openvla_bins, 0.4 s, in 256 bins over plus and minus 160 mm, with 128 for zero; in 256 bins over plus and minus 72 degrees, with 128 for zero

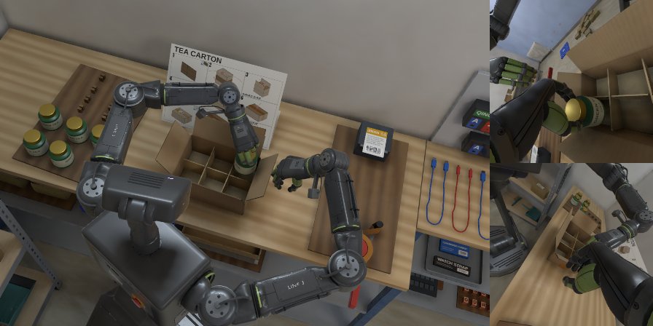R 122 72 1534, -7 52 85, -92 -37 15, 18, tips 15 30 125, 21 63 125, 4 63 125, -12 64 121, -28 66 109. L 3 -32 1664, 21 44 87, -24 -84 48, 47, tips 16 -16 125, 24 -77 125, 7 -79 126, -10 -42 56, -22 -41 51. Base. Camera 1582, 7 -52 -85

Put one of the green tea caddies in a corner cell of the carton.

128 128 128 128 128 128 47 128 128 128 128 128 128 128 128 128 128 128 128 128 128 128 125 147 160 128 128 128 86 127 128 127 128 128 128 128 128 128 128 128 128 128 127 128 128 128 128
